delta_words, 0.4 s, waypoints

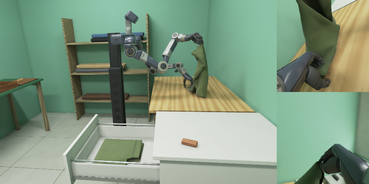R 507 94 1544, 54 64 -54, 46 -77 -45, 0, tips 14 38 125, 21 52 126, 3 51 126, -12 47 122, -28 49 109. L 477 529 1778, 1 100 -1, -73 1 68, 51, tips 15 -14 124, 21 -80 125, 4 -80 125, -12 -81 122, -28 -83 109. Base. Camera 747, -1 30 95, 100 4 0

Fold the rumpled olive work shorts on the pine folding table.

R right 1t505534483i499481491m502489494r500500500l500500500 L down 1 tipaway 0 open 1t500500500i500500500m499499501r500500500l501500500 B500500500
